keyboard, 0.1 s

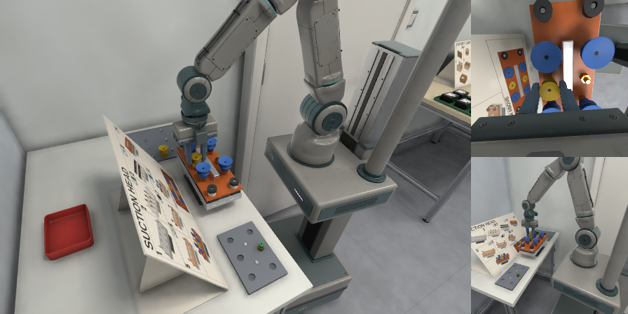R -81 493 596, 0 100 0, 88 0 48, 31. Base. Camera 621, 4 63 78, 100 -7 0

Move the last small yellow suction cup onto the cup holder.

> r6 x31
